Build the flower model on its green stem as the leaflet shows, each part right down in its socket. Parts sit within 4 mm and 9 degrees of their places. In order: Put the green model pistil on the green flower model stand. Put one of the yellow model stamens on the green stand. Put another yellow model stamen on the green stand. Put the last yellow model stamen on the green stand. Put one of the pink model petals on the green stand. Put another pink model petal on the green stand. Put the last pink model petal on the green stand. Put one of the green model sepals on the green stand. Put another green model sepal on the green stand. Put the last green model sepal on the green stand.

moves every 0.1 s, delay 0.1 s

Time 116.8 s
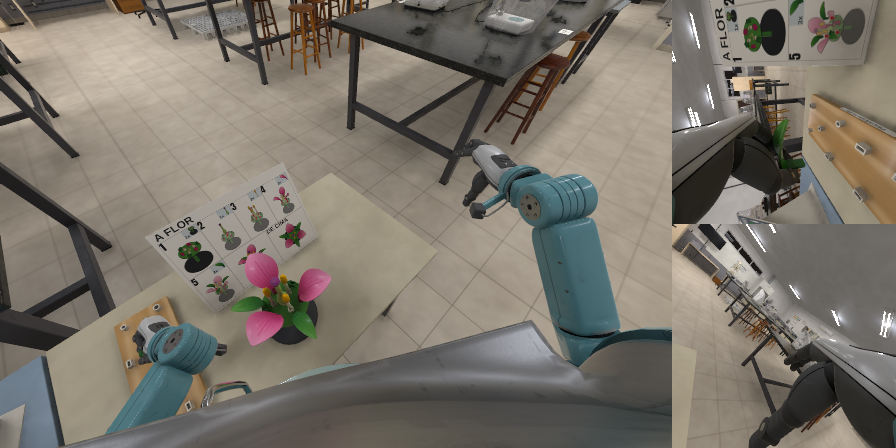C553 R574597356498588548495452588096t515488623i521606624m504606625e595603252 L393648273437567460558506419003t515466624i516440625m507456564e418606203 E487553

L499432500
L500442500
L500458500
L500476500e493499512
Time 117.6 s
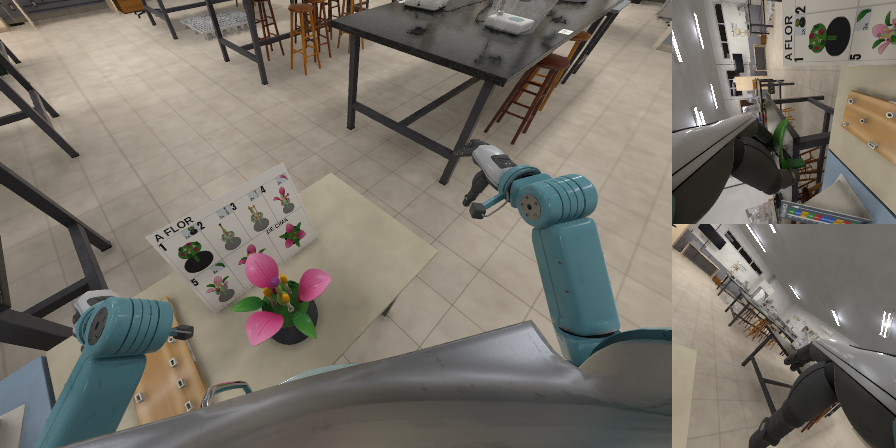C553 R574597356498588547495452588096t515488623i521606624m504606625e595603252 L393614273437567460558506419004t516466624i516440625m507455562e412605209 E487553

hold
B500496500
B501489500
B503480500
B504472500
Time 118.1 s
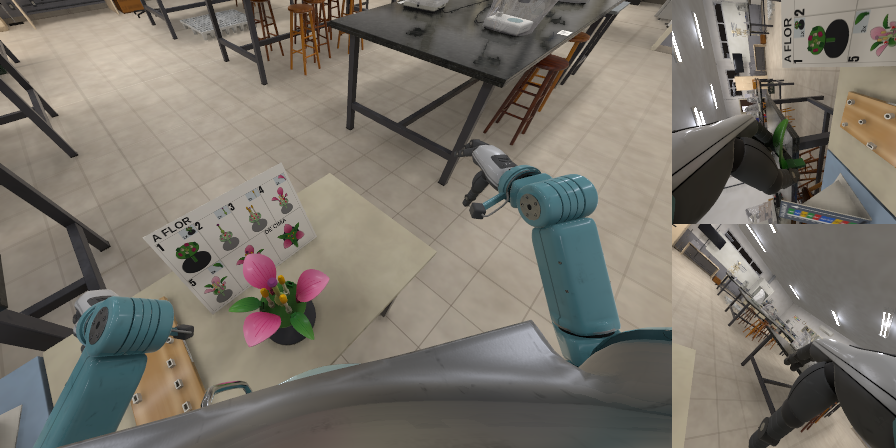C553 R575597356498588548495452588096t515488623i521606624m504606625e595603252 L393614273437567460558506419004t516466624i516440625m507455562e412605210 E487553

B505465500
B506459500
L501500500 B507452500
B507446500
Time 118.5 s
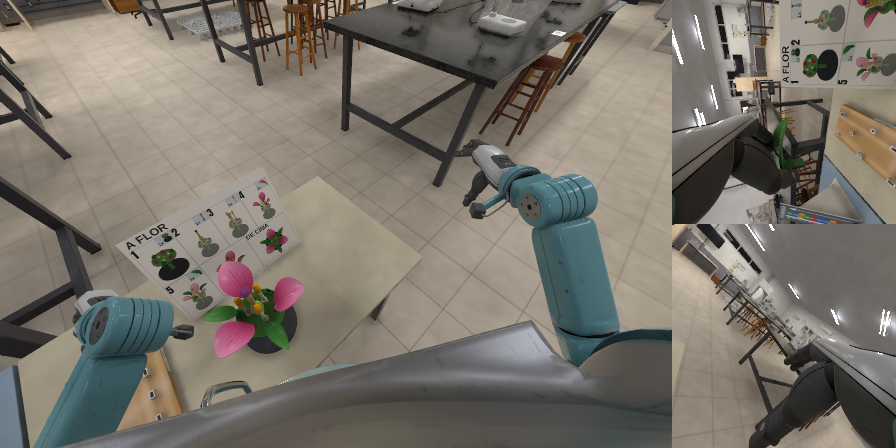C553 R575597356498588548495452588096t515488623i521606624m504606625e593603251 L393614273437567460558506419004t516466624i516440625m507455562e410605209 E487553

B508442500
B508438500
B509434500
B509432500
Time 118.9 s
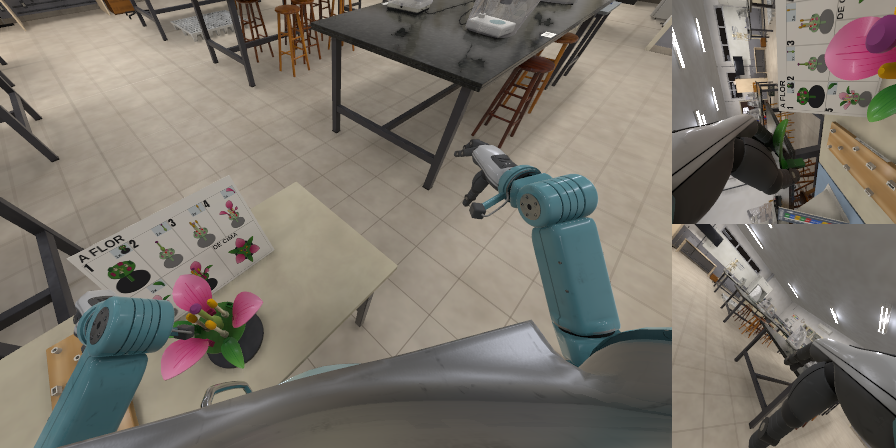C553 R575597356498588548495452588096t515488623i521606624m504606625e595603252 L394614273437567460558506419004t516466624i516440625m507455562e413605210 E487553

B510430500
B510430500
B510430500
B509432500
